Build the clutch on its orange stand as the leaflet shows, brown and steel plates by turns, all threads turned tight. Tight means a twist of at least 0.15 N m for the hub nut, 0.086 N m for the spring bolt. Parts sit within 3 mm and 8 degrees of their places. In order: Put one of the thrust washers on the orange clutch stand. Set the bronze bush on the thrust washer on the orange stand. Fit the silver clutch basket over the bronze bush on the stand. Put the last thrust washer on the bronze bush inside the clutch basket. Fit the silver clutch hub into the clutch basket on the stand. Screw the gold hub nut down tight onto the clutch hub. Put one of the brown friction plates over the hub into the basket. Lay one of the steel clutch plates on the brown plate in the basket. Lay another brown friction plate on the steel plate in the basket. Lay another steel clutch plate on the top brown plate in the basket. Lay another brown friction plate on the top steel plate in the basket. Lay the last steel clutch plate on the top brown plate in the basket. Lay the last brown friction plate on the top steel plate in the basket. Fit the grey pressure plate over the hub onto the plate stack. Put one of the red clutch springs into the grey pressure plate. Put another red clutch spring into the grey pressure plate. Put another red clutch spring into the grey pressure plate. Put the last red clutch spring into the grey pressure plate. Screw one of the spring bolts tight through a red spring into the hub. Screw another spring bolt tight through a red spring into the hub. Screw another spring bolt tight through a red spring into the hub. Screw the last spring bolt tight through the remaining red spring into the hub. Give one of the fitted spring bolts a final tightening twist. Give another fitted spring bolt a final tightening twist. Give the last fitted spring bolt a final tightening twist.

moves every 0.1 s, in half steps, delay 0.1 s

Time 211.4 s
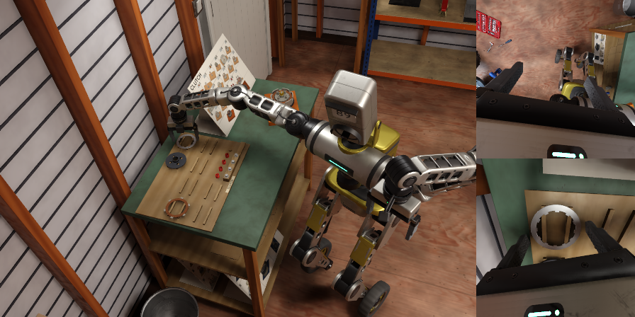C548 R401874613501600500600499493101e470803600 L573766419500600500430500572110e635739442

R500510500
hold
hold
hold
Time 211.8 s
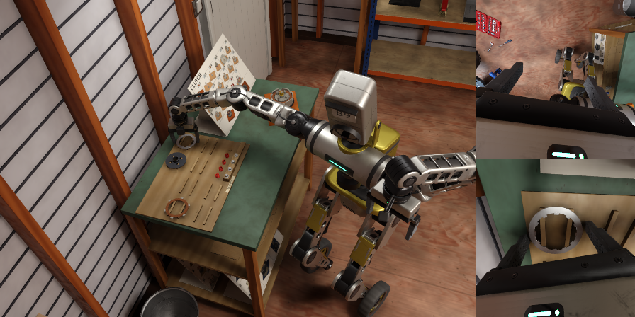C548 R401876613501600500600499493101e469804599 L573766419500600500430500572110e635739442

R500500500501500502497
hold
R500500500500500500497
hold
